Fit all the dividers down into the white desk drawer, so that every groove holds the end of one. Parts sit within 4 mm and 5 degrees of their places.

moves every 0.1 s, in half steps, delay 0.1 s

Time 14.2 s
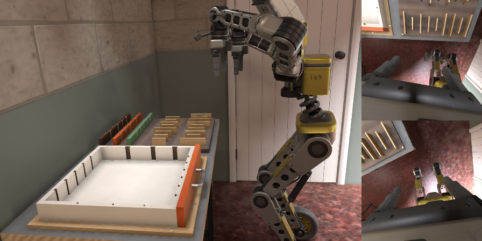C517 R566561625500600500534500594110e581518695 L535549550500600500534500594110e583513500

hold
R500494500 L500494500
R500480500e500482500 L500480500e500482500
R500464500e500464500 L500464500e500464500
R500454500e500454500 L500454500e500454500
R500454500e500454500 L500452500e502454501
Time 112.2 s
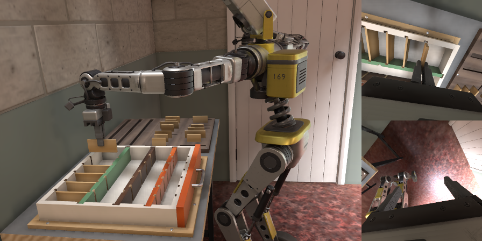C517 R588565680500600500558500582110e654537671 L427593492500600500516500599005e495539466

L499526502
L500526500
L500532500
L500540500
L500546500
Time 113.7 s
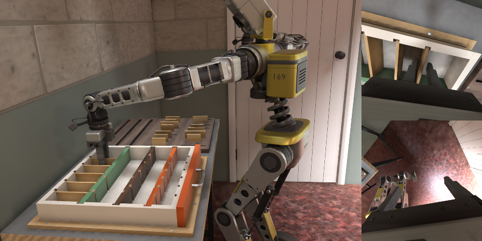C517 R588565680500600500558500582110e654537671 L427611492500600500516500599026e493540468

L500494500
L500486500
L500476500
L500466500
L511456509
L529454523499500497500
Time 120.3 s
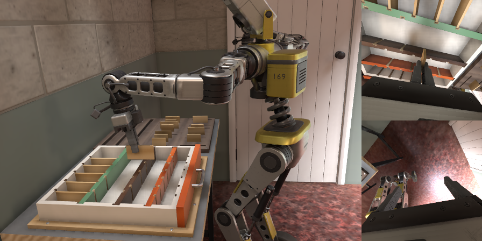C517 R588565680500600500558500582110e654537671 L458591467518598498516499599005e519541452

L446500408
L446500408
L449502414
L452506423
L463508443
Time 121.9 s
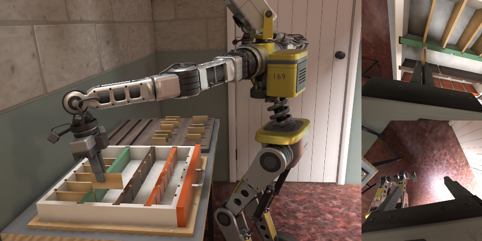C517 R588565680500600500558500582110e654537671 L441597435517598497516500599005e499539463

L500540500
L500544500
L500544500
L500534500
L498522499
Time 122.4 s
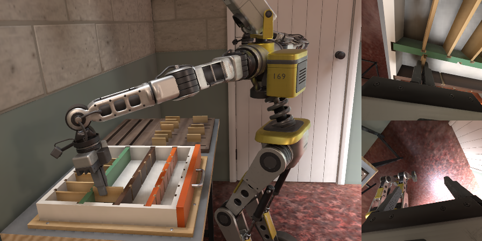C517 R588565680500600500558500582110e654537671 L441607435517598497516500599005e497540464

L498510499
hold
hold
L500502500500500500521
hold
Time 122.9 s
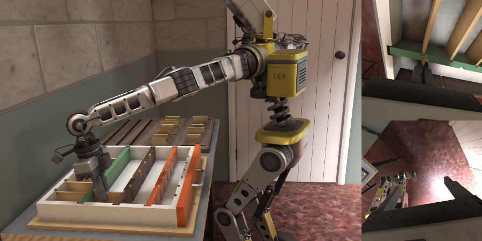C517 R588565680500600500558500582110e654537671 L441610435517598497516500599005e496541465

hold
hold
L500496500
L500488500
L500478500
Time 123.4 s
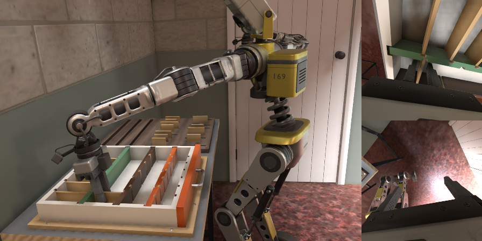C517 R588565680500600500558500582110e654537671 L441610435517598497516500599026e496541465

L500464500
L503458511
L508456534502500501500
L514462561501500503500e551498466
L521476585500500504500e553502467
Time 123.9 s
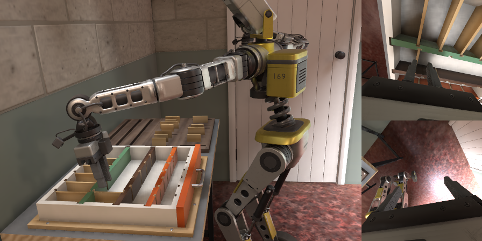C517 R588565680500600500558500582110e654537671 L442600440517599497516500599026e501539461

L525490599e546504475
L525498603502500501500e532502484
Re500498500 L525502603503500502500e522504489
L526502606503500502500
L526502606503500504500
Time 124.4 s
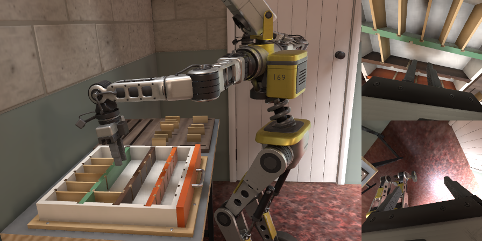C517 R588565680500600500558500582110e654538672 L449597467513599497516501599026e512540455

L526502606
L527502604502500501500
L526502606502500501500
L526502606502500501500
L525500603503500504500
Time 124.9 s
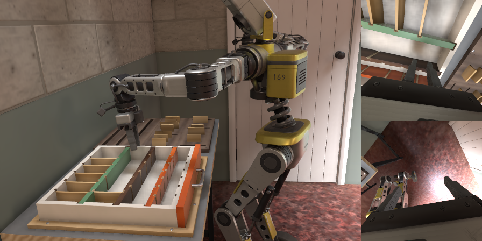C517 R588565680500600500558500582110e654538671 L456598495511599498516501599026e510539455

L526500601
L525500603
L525500603501500503500
L525500603
L525500603501500503500e441498547
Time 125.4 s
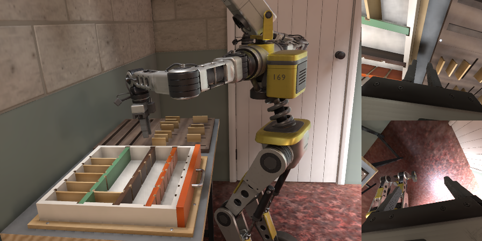C517 R588565680500600500558500582110e654538671 L463598523508600498517501599026e499539463

Re504496497 L525500603503500504500e441492556
L525502603e440494563
L526500601501500503500e439496572
L525500603501500503500e443498578
L525500603503500504500e451498587
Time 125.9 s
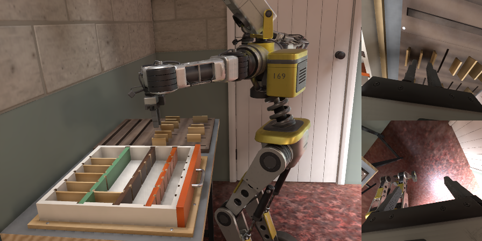C517 R588565680500600500558500582110e654537671 L470598552505600498517501599026e483538479

L523502602e457496590
L524502600501500503500e462496598
L525508599501500503500e470500600
L524520593503500504500
L518526574
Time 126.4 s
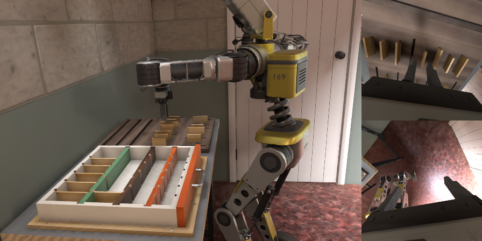C517 R588565680500600500558500582110e654538672 L477599579502600499517501599026e471538506

L511522550501500503500
L506514526501500503500
L503506511
L499502502502500501500
hold
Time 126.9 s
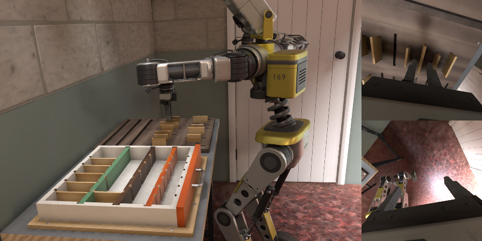C517 R588565680500600500558500582110e654538672 L479603589500600500516500599026e469540518

hold
L500512500
L500526500
L500534500
L500532500
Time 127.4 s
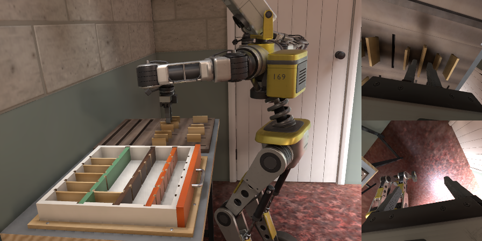C517 R588565680500600500558500582110e654538672 L479607589500600500516500599026e469542518

L501522498
L501512498
hold
hold
L499500502500500500474
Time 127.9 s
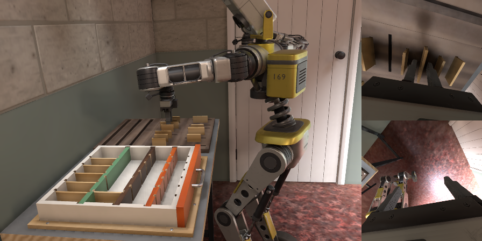C517 R588565680500600500558500582110e654538671 L479611589500600500516500599026e469544518

hold
L500500500
hold
L500498500
L500490500
L500478500
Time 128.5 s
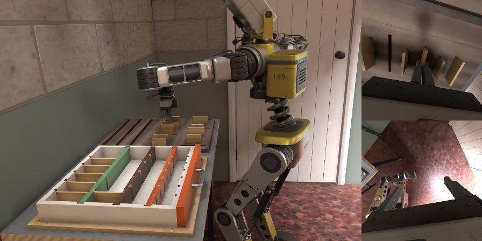C517 R588565680500600500558500582110e654538671 L479611589500600500516500599005e469544519

L500462500
L499446497e498468495
L496434482
L490432460
L484446434
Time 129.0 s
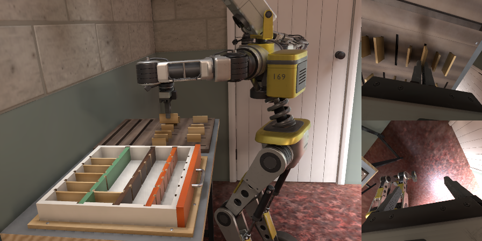C517 R588565680500600500558500582110e654538671 L479599587500600500516500599005e469538516

L481466411
L476484400
L474496394
L475500392
L477502393
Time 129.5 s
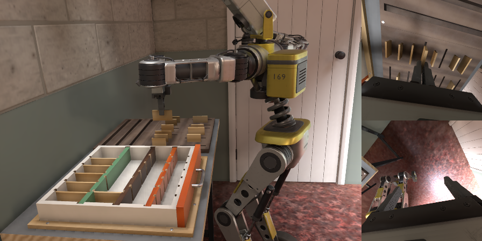C517 R588565680500600500558500582110e654538671 L473591564500600501516500599005e476536491

L476500395
L474500394
L474500394
L474500394
L474500394
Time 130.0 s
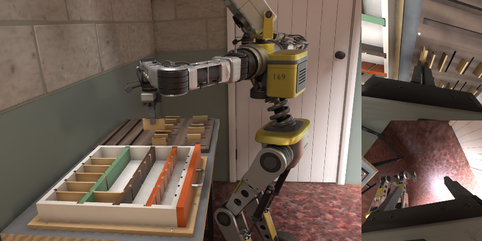C517 R588565680500600500558500582110e654538671 L466591535500600500517500599005e493538467

L474500394
Re500498500 L474500394e563510462
L474500394e555510471
L474500394e549510477
L475500392
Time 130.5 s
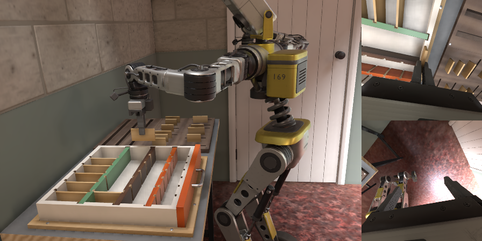C517 R588565680500600500558500582110e654537671 L460591508500600501516499599005e511540455

L474500394
L474500394
L474500394
L474500394e511504497
L476502400e503506499
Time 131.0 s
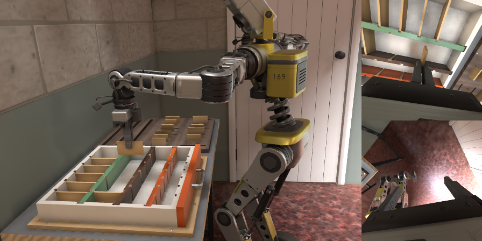C517 R588565680500600500558500582110e654537671 L452591476500600501516499599005e520541452

L478506408e495502502
L482508433
L490508460
L495506484
L498502495
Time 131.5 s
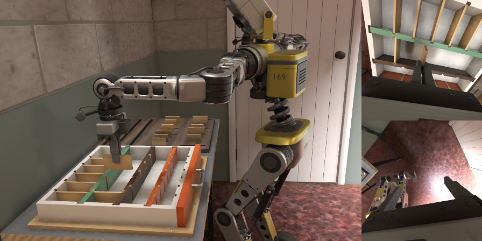C517 R588565680500600500558500582110e654537671 L447593455500600500516500599005e519541452

hold
hold
L499512502
L499524502
L499526502
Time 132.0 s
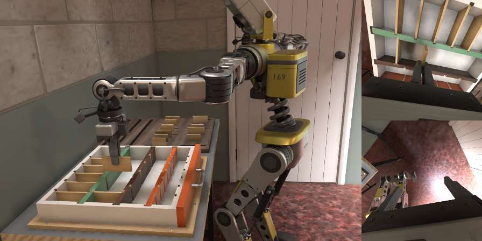C517 R588565680500600500558500582110e654537671 L447594454500600500516500599005e519541452

L500526500
L500532500
L500540500
L500544500
L500544500
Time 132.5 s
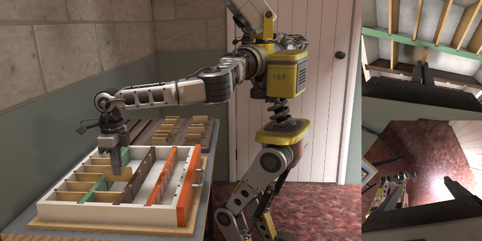C517 R588565680500600500558500582110e654537671 L447603454500600500516500599005e519541452

L500534500
L500520500
L500510500
hold
hold
